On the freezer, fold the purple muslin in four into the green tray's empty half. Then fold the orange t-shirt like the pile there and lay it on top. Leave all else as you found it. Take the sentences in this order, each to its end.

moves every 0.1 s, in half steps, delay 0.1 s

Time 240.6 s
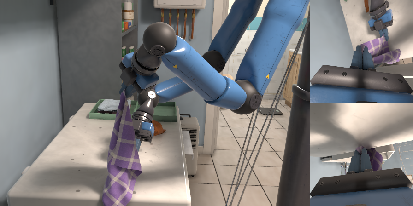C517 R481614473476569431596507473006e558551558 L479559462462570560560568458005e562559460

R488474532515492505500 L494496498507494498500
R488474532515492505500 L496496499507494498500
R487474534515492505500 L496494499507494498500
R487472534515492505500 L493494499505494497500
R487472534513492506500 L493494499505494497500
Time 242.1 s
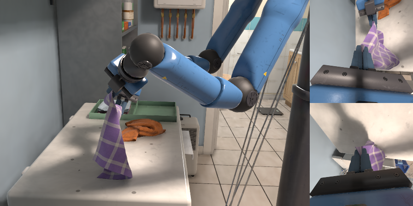C517 R467590498466588467594535498006e554549558 L471557459460557572569570484005e557555455

R479466524521498513500 L484500494513496498500
R479466524519500511500 L487500494511496496500
R479468524519500511500 L487500494511498496500
R480470520516500512500 L487500497511500499500
R481470513512502510500 L487502497511500499500
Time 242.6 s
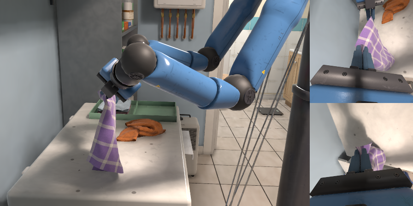C517 R461582504457589483589544506006e552547556 L467557458460549577572570493005e554553453

R482472508511504509500 L489504498513500498500
R484474510511504509500 L489504498513500498500
R484472510511504509500 L490504496513502498500
R484470510511504509500 L490504496513502498500
R484472510512504508500 L490504496513500498500
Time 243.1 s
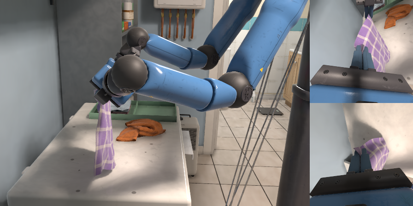C517 R456574507449586494585551508006e550544553 L463559457462540583573568501005e552550451

R484474510512504508500 L488504495511500499500
R482472508512504510500 L490504496511500499500
R484472510512504510500 L490504496513500498500
R484472510511504509500 L487502497513500498500
R484472510511504509500 L488502495513500498500
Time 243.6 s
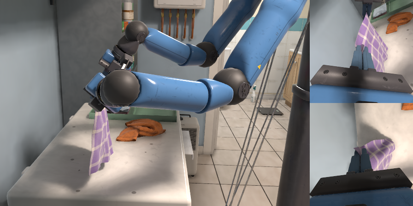C517 R452567509443582504582557511006e548542551 L460560456462532587574567508005e549548449

R484472510511504509500 L490504496513502498500
R485474508511502509500 L490504496510502498500
R490482505506502505500 L494502498506500500500
hold
hold
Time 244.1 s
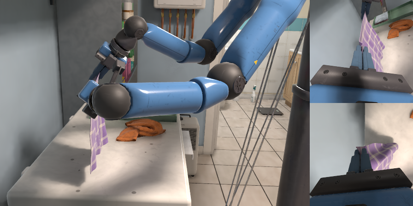C517 R447561511437577513578561514006e547539548 L457561456464523590575565514005e546545446

hold
hold
hold
hold
hold
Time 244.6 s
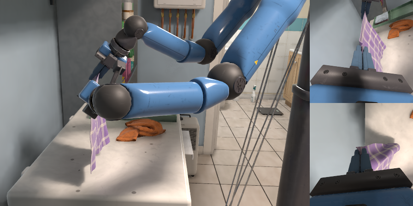C517 R448561511437577513578561514006e547539548 L458561456464523590575565514005e546545446

hold
hold
hold
hold
hold
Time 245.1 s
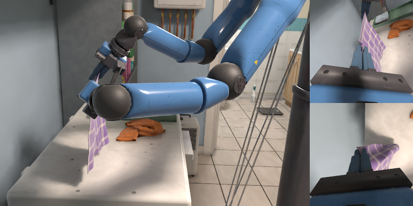C517 R448561511437577513578561514006e547539548 L458561456464523590575565514005e546545446

hold
hold
hold
hold
hold
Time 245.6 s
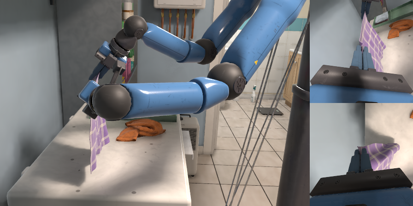C517 R448561511437577513578561514006e547539548 L458561456464523590575565514005e546545446

hold
hold
hold
hold
hold
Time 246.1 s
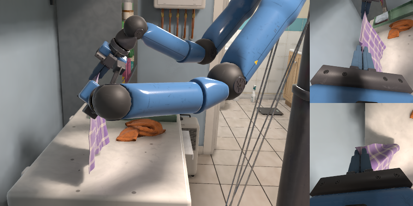C517 R448561511437577513578561514006e547539548 L458561456464523590575565514005e546545446

hold
hold
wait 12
R500504503506502500500 L501504498501500498500
R500508506510506498500 L503508500
R500510506511508496500 L503508500501502498500
